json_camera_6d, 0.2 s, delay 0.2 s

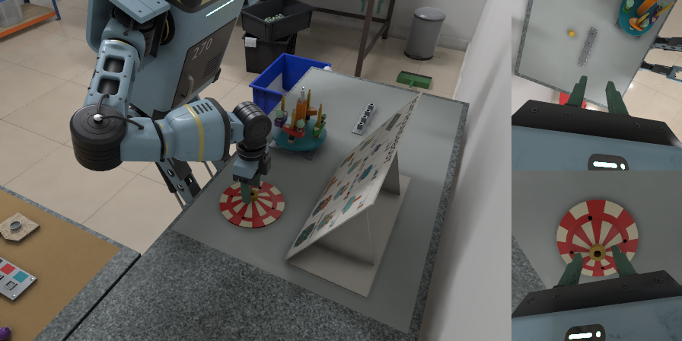R -11 50 997, -1 75 67, 37 -62 69, 54. L 343 -484 1181, -7 89 46, -96 -19 21, 36. Base. Camera 1549, 0 -75 -66
{"right": {"position": [-0.011, 0.050, 0.997], "rotation": [-0.928, -0.252, 0.274, 0.372, -0.616, 0.694], "gripper": 0.054}, "left": {"position": [0.343, -0.484, 1.181], "rotation": [-0.272, 0.425, -0.863, -0.960, -0.188, 0.209], "gripper": 0.036}, "base": [0.000, 0.000, 0.000]}

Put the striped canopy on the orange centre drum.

{"right": {"position": [-0.011, 0.059, 1.006], "rotation": [-0.928, -0.251, 0.274, 0.372, -0.616, 0.694], "gripper": 0.054}, "left": {"position": [0.343, -0.484, 1.181], "rotation": [-0.272, 0.425, -0.863, -0.960, -0.188, 0.209], "gripper": 0.036}, "base": [0.000, 0.000, 0.000]}
